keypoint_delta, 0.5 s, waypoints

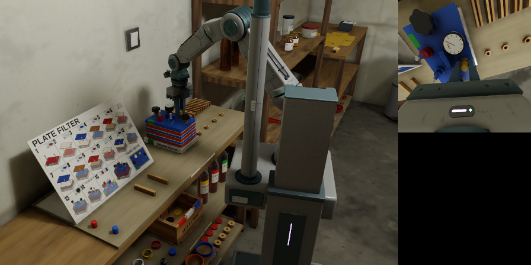R -82 679 1430, -1 100 1, 70 0 71, 18. Base. Camera 833, 0 48 88, 100 0 0

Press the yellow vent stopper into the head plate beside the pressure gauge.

R500511500514500511489500486 B500500500
